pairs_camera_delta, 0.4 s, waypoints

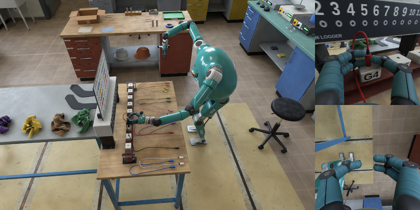R 79 -541 2221, -1 71 70, -6 -70 71, 24, tips 0 -21 129, 12 20 130, -12 20 130. L -232 94 1574, -97 -15 18, 23 -62 75, 7, tips 0 14 129, 12 -11 131, -12 -10 130. Base. Camera 1300, -1 -71 -70

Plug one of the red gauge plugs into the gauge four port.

R: position x=-2 y=+2 z=+0 rotation rx=+0.1 ry=+0.1 rz=-0.1 grip=+1 thumb thumb_x=+0 thumb_y=+0 thumb_z=+0 | L: position x=+0 y=+7 z=+7 rotation rx=+0.1 ry=+0.6 rz=-0.6 grip=-7 thumb thumb_x=+0 thumb_y=-19 thumb_z=-13 index index_x=+0 index_y=+16 index_z=-10 middle middle_x=+0 middle_y=+15 middle_z=-9 | base forward=+0 left=+0 turn_left=+0.0
